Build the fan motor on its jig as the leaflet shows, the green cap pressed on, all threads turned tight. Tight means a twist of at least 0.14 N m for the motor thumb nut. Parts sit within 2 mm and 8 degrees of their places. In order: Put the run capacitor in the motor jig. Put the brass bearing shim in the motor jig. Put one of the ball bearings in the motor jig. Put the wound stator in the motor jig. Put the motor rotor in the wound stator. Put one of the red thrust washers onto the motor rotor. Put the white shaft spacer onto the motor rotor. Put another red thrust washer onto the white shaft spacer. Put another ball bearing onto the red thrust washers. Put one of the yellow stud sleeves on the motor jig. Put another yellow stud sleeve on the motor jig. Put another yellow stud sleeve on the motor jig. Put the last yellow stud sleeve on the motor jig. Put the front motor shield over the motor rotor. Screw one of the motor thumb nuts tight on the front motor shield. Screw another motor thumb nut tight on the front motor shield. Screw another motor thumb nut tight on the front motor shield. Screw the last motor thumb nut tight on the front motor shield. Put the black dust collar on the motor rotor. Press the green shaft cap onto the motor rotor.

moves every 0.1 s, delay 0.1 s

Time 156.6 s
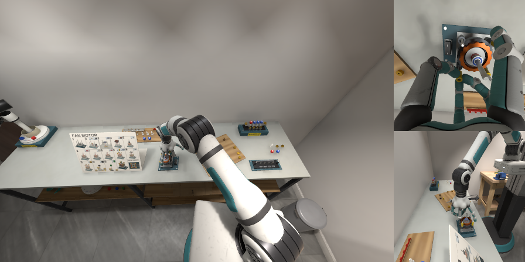C550 R453717381500600500431500573007t500489632i589471645m507509632r493509632l410471645e501587320

R501505499
R501502499
hold
hold
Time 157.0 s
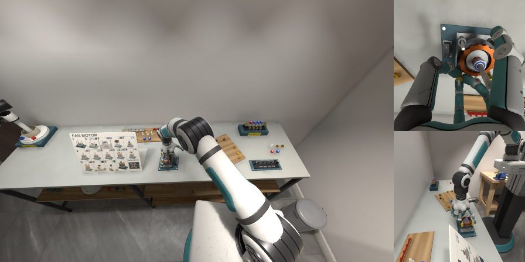C550 R453721381500600500431500573007t500489632i589471645m507509632r493509632l410471645e501590320

hold
Rt500502499m498498499r502499499
Rt500500499m500499500r500499500
Rt500499500m500501500r500501500
Rm501501500r499501500
Rt500499499
Rt500499500m501501500r499501500
Rt500496500m502503500r498503500
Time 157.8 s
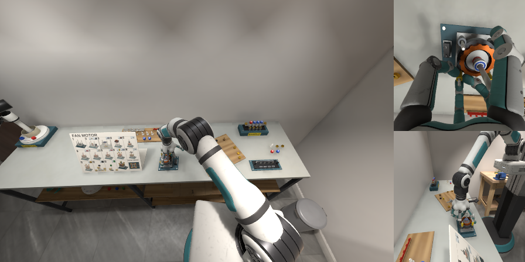C550 R453721381500600500431500573010t500487632i589471645m508510633r492510633l410471645e501590320

hold
Rt500498500i506498497l495498497
Ri514495492m501502500l487496492
Ri516495491l484495490
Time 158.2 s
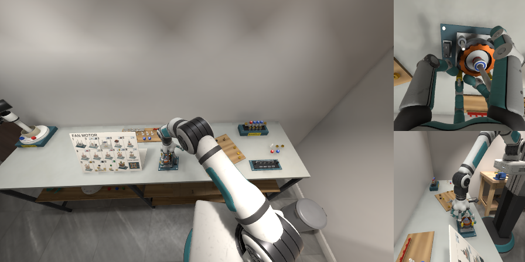C550 R453721381500600500431500573016t500483632i590471645m510513633r490513633l410471645e501590320

Ri515495490
Rt500499500i511497491l489496492
Ri506498495l492497493
Rl494498494
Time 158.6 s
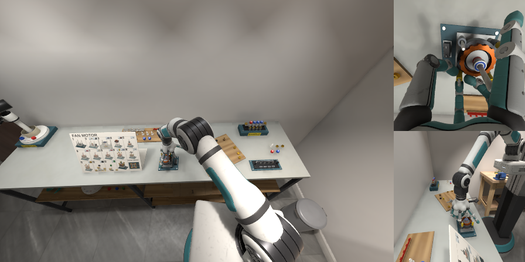C550 R453721381500600500431500573017t500484632i608465634m510514633r490513633l394466635e501590320

R502490499t500498500i504499496m501502500r499502500
R504475500i504499496l498499498
R514466504l498499498
R527467510500498500500i502499498
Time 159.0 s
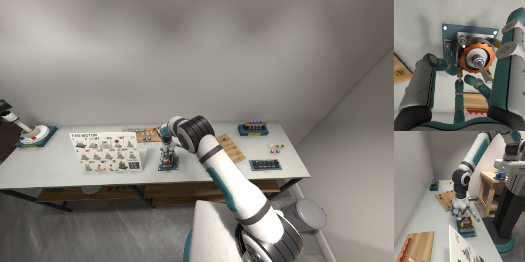C550 R454716381500600500431500573020t500482632i610464632m511515633r490514633l392465633e502586319

R539476515500496500500l496499496
R545488517500495500500
R547498518500495500500i504499496
R547504519500494500500l498499498
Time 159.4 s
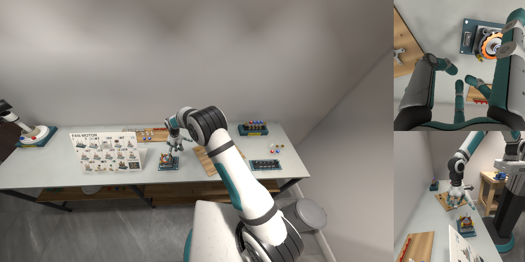C550 R469706387500600500428500569022t500481632i609464632m511516633r489515633l391465633e511577321

R547508518500493499500
R548509518500493499500
R548509518500493500500l496499496
R547509519501493500500
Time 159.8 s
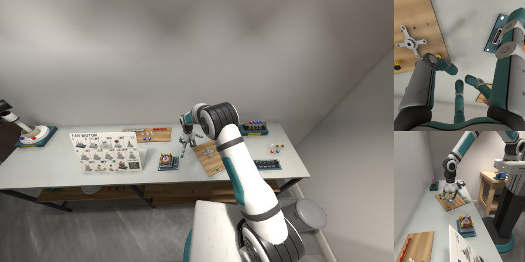C550 R491710397500600500421500561022t500481632i610464632m511516633r489515633l392464633e523579328

R547509518501492500500
R547509518500492500500
R547508519500493500500
R547509519501494499500
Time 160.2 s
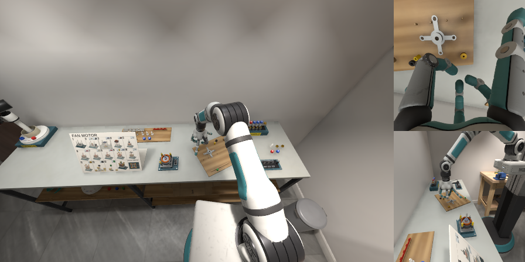C550 R509714404499600500415500552022t500481632i610464632m511516633r489515633l392465633e530582332

R547510518501494499500
R546512517500495500500
R540516515500496500500
R531523511501497500500
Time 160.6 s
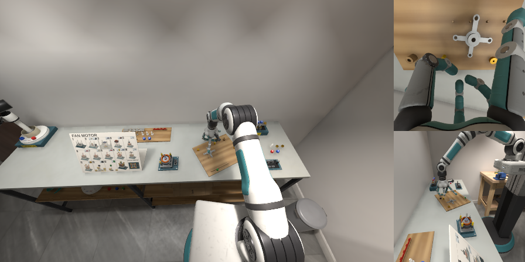C550 R529719413500600500410500544022t500481632i610464632m511516633r489515633l392465633e540589337

R519524507
R508518502
R502510499
hold
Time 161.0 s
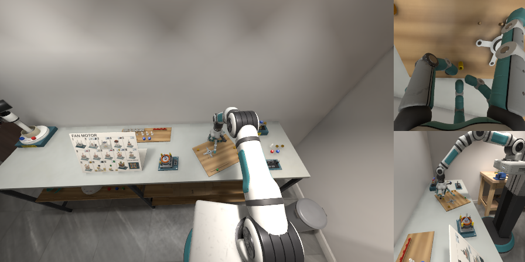C550 R538729416499600500409499542022t500481632i610464632m511516633r489515633l392465633e544598340

R500500499
hold
hold
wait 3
R500507497500499500500
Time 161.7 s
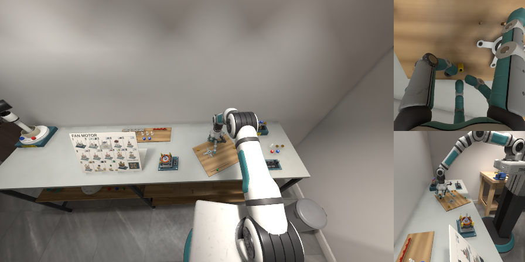C550 R538730417500600500409500542022t500481632i610464632m511516633r489515633l392465633e544599340

R499515495
R499515496
R500509498
R501503499500500500500
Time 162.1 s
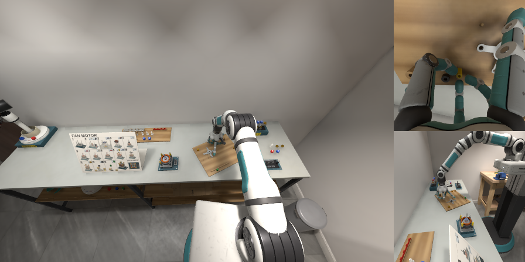C550 R537735415500600500409500541022t500481632i610464632m511516633r489515633l392465633e544602341

hold
hold
Rt500503501i503499497m498497500r502497500
R501500499t500504501m497496500r503496500
Rt500505500m497496500r503496500
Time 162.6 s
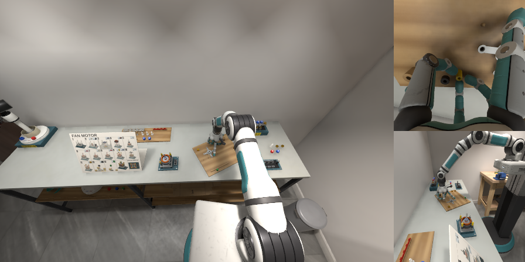C550 R537736416500600500409500541019t500482633i610464632m511515633r490514633l392465633e544603341

Rt500505500m497496500r503496500
Rt500505500m497496500r503496500
Rt500505500m497495500r503496500
Rt500500499m498497499r500499499
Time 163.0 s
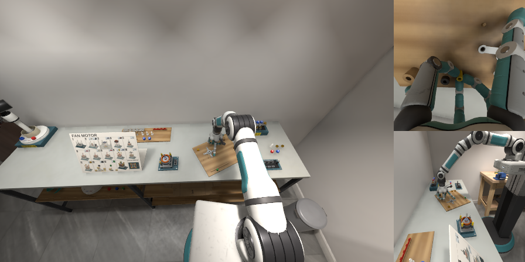C550 R537736416500600500409500541009t500488633i610464632m508510634r493510634l392465633e544604341

Rt500502497i502499498m498498497r502498497
R501498499t500505496i499500500m497497496r503496496l499500499
R501495499t500507495i496501503m497497496r504496496l502501502
R500489498t500506496i494502505l505501504
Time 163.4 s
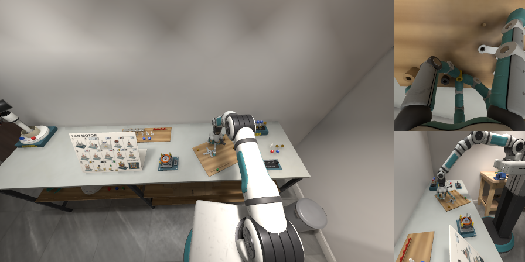C550 R537736416500600500409500541007t500488632i608465633m507509633r493509633l392465634e544603341

R497483496i495502504l505501504
R484478490500501500500i497501502l505501503
R471477481500502500500l504501503
R461479475500503500500
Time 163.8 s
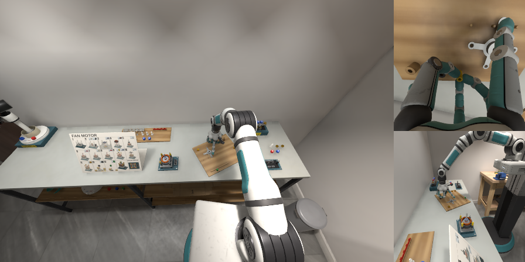C550 R532729413500600500409500542007t500489632i599468641m507509633r493510633l399467639e542597339

R458482473500503500500i502499499l504502503
R457484472499503500500l502501501
R457485472499504500500
R456485473500504500500i501500499m496496496r503495496l501500500
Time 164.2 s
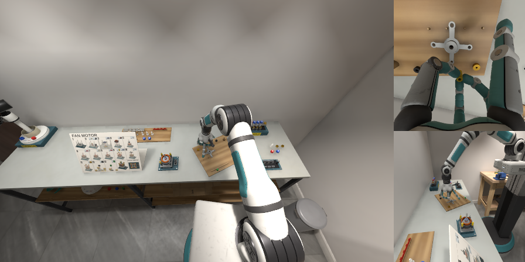C550 R514721401500600500411500546007t500489632i599468641m507509633r493510633l402468641e533585334

R456484472500504500500l503501502
R456484472500504501500i499501501l505502503
R457485472500504501500i497501502
R457485473499504500500
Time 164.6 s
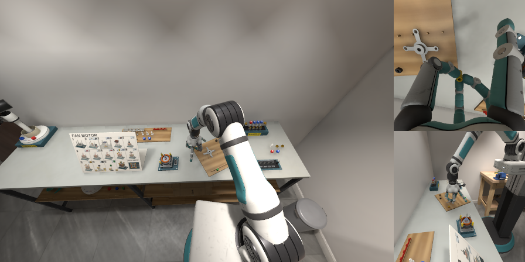C550 R495715390500600501415500552007t500489632i600468640m507509632r493509632l405469643e523577327

R456485473499505500500i499500500l502501501
R456484472500504501500i499500500
R457484471500504501500
R457484472500504500500i497501502m496497497l502500501
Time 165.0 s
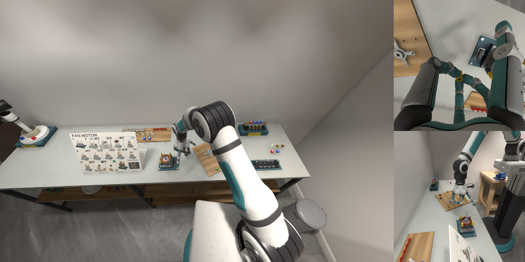C550 R475709378500600500418500557007t500489632i596469642m507509632r493509632l407470644e514572319

R457486473500503500500i496501502
R460491476500502501500
R467498479
R482506487499501500500i498501501
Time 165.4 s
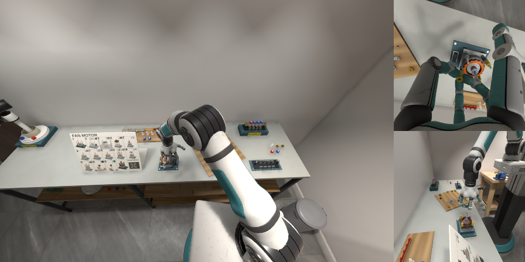C550 R457704367500600501421500561007t500489632i593470644m507509632r493509633l409470644e506570311

R495510494
R500507499500500501500
Ri498501501
hold
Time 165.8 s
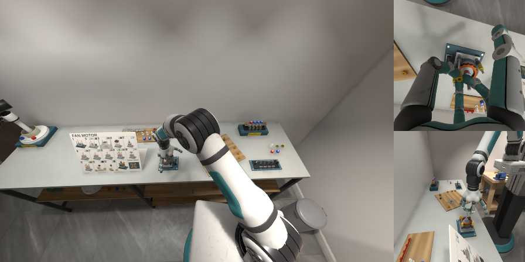C550 R454708365500600500421500561007t500489632i591470644m507510632r493509632l409470645e502573311

hold
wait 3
R502502499
R502505499
R501506499
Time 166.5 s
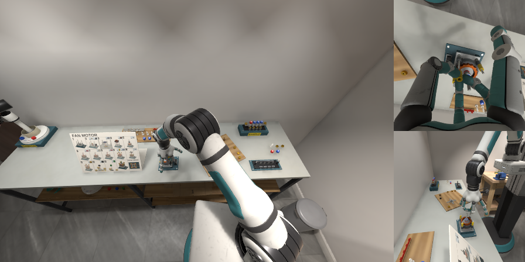C550 R454708365500600500421500561007t500489632i590471645m507510632r493509632l409470645e502573311

R501505499
R501505498
R501506498
R501510499
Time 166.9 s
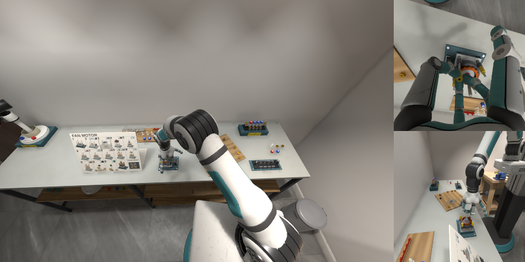C550 R454711365500600500421500561007t500489632i590471645m507510632r493509632l409470645e501575312

R501514499
R501515499
R501514499
R501510499
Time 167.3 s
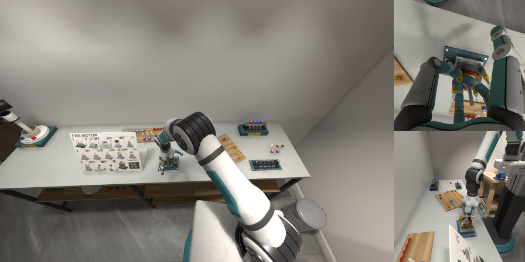C550 R454717365500600500421500561007t500489632i590471645m507510632r493509632l409470645e500578313

R501505499
R501501499
hold
hold
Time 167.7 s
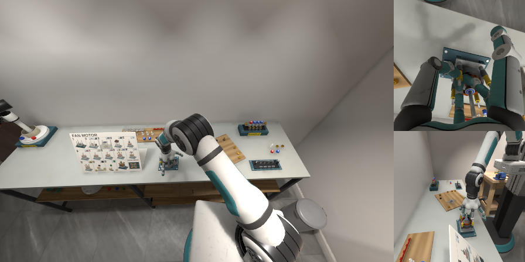C550 R454720365500600500421500561007t500489632i590471645m507510632r493509632l409470645e499581314

Rt500502498m498498498r502498498
Rt500501500m500499500r500499500
Rt500499500m500501500r500501500
Rm501501500r499501500
Rt500499499
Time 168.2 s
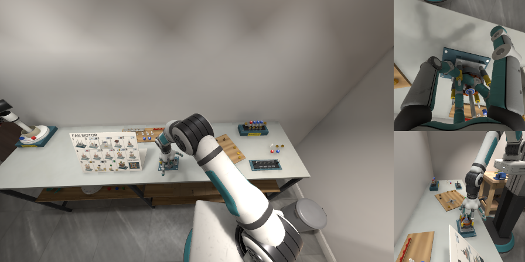C550 R454720365500600500421500561009t500488633i590471645m507510633r492510633l409470645e499581314

Rt500499499m501501499r499501499
Rt500496499m502503499r498503499
Rt500496500m502503500r498503500
Ri506498496l494498497
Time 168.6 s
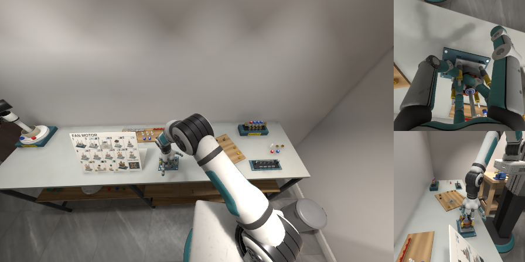C550 R454720365500600500421500561014t500485632i590471645m509512632r491512632l409470645e499581314

Ri513496492l488496492
Ri518494488l484495489
Ri515495490l487496490
Ri511496492l489497491
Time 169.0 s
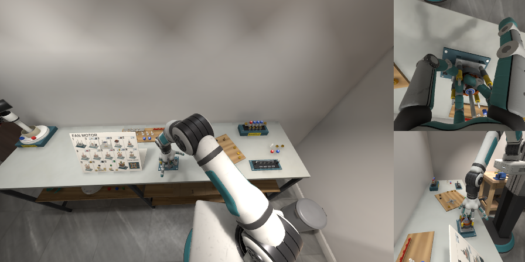C550 R454720365500600500421500561018t500483632i603467637m510514632r490513632l396466637e499581314

Ri506498495
Ri503499497l496499496
R502491498t500496500m502503500r498503500
R505475498t500493500i503499497m504506500r496506500
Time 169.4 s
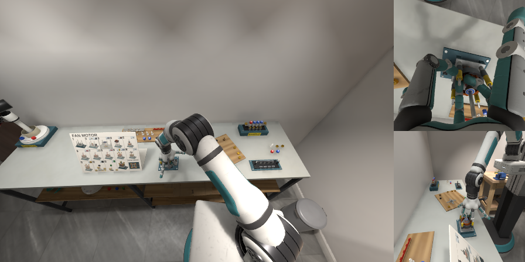C550 R454720365500600500421500561018t500483632i610464632m510514632r490513633l389464630e499581314

R516466498500502500500t500492500m505507500r495507500l499499499
R531468498500505500500l499500500
R544479498500509500500
R550490498500512500500
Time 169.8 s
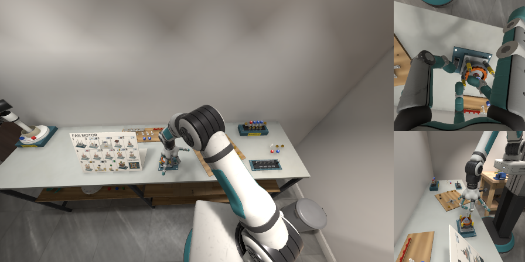C550 R463708365500600500424500565034t500475632i611464631m514520632r485520632l387463629e505570311

R552500500500514500500
R551506504500516500500
R550509509500517499500
R549511513500518499500
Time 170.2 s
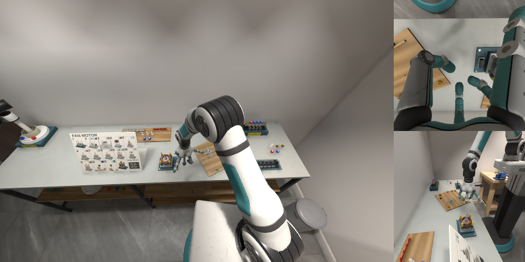C550 R488709367500600500443500582035t500474632i611464631m515521633r485521633l387464629e518564314

R547512517500518500500
R545511522500518500500
R543510527500517499500
R540511530500516499500
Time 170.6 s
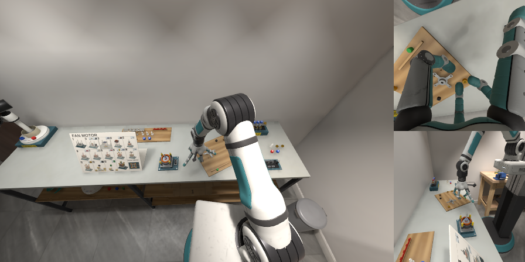C550 R505714375500600500465500594035t500474632i611464631m515521633r485521633l387464629e525566320

R537511533501516500500
R536513535501514500500
R531517531500511500500
R523523524500508500500
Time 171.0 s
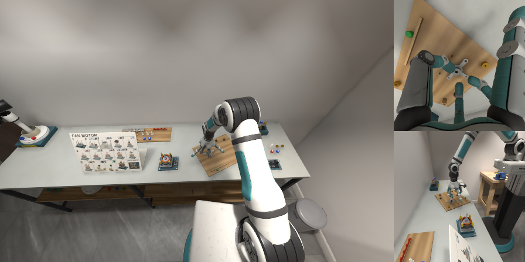C550 R521720390500600500486500599036t500474632i611464631m515521633r485521633l387464629e534574328

R514524514501504499500
R506519505
R501511500501500500500
hold
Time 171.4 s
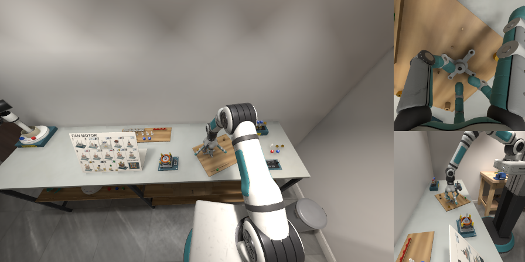C550 R526729395500600500492500600036t500474632i611464631m515521633r485521633l387464629e537584334

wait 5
R501499499
hold
hold
R501507499
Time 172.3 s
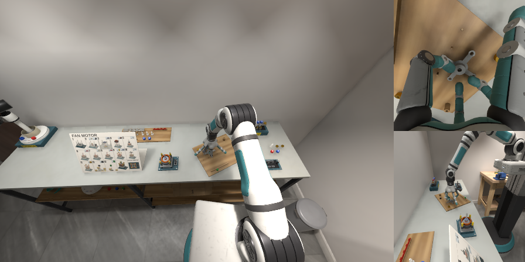C550 R526730395500600500492500600036t500474632i611464631m515521633r485521633l387464629e537585335

R500515499
R500514499
R501509499
R501503499
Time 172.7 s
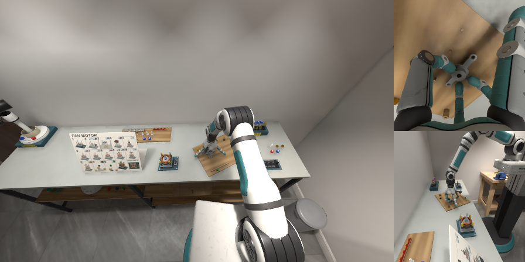C550 R525735395500600500492500600036t500474632i611464631m515521633r485521633l387464629e536589336

hold
hold
R501500499t500503500i502499498m498497500r502497500
Rt500505500m497496500r503496500
Rm497496500r503496500
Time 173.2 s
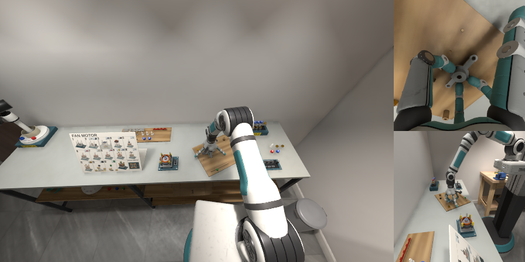C550 R525736395500600500492500600035t500475632i611464631m515521633r485520633l387464629e536590337

Rt500504500i501500499m497496500r503496500
Rt500504500m497496500r503496500
Rt500504500m497496500r503496500
Rt500500499m499499499r501499499
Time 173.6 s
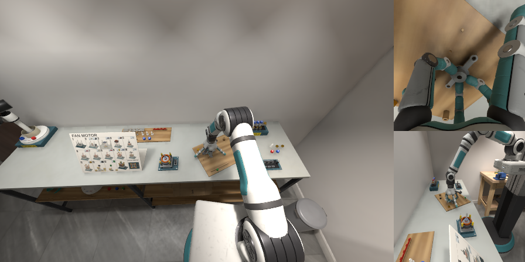C550 R525736395500600500492500600024t500480632i612464630m512516633r488516633l387464629e536590337

Rt500503496i499500501m498497496r503497496l502500502
R501498499t500506494i496501504m496494494r504495494l505501505
R500496499t500507495i493502506l507502506
R500489499i492502506r504495496l508502506
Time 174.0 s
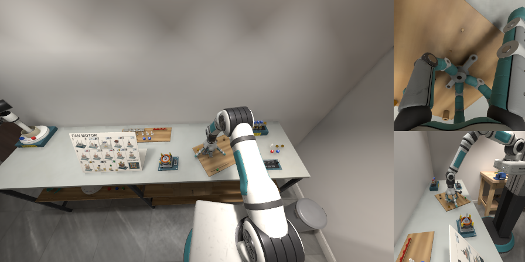C550 R525736395500600500492500600022t500481631i609464632m511515632r489515632l390464632e536590336

R498481498i494502505l507502505
R489471495500499500500i495502504l504501503
R477464492500497500500i494502504
R464466489500495500500i497501502l499500499
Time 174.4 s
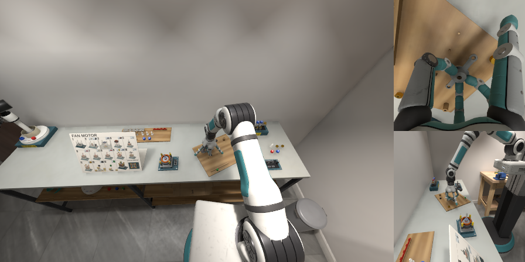C550 R522727394500600500491500600022t500481631i602467638m511515632r489515632l402468641e535584334

R456473486500494500500
R452478485500492500500i498501501
R452479485500491500500
R452480485499491500500i497501502
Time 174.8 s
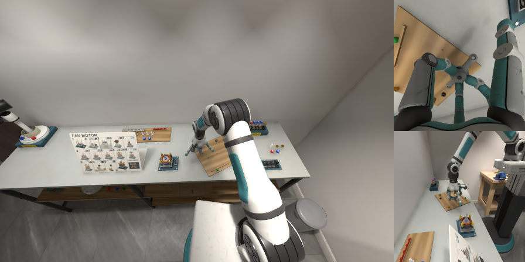C550 R502715389500600500480500598022t500481631i598468641m511515632r489515632l405469643e527575327

R452481485499491501500i496501502
R451480485500491501500
R451480485500491500500
R451480485500491500500i497501501r503495497
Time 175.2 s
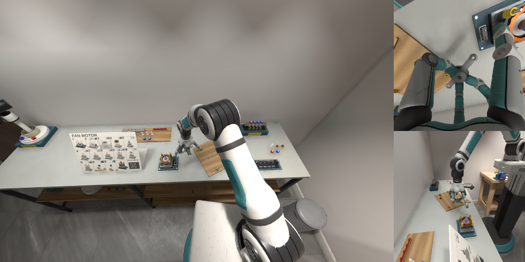C550 R481707382500600500467500594022t500481631i594469643m511515632r489515632l405469643e517572320

R452480485500491501500
R452480485500492501500i497501501
R452482485500493501500
R456487486500495500500
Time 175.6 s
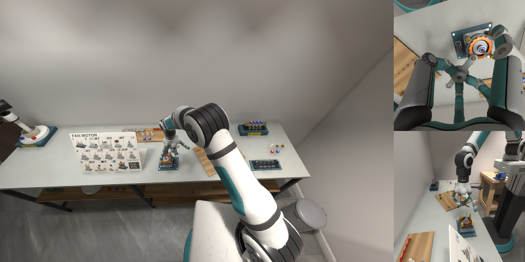C550 R459699376500600500455500589022t500481631i591470644m511515632r489515632l405469643e508571314

R463493488500496500500
R478503492
R493510497
R500507499
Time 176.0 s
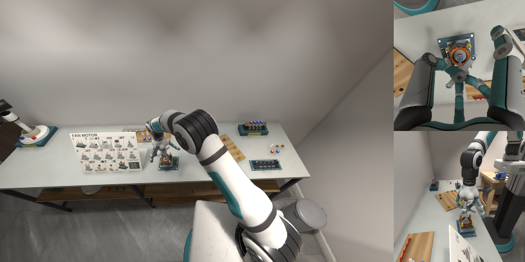C550 R446698372501600500451500587022t500481631i590471645m511515632r489515632l405469643e502574311

hold
hold
hold
hold
hold
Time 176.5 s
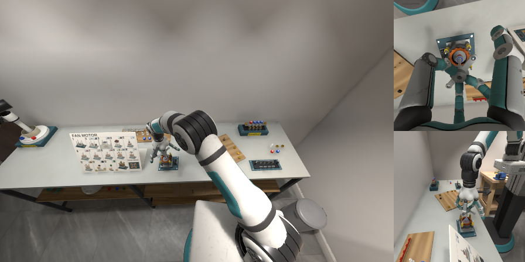C550 R446700372500600500451500587022t500481631i590471645m511515632r489515632l405469643e501575311

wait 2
R501505499500501500500
R501511498500502500500
R500510498
R500506499
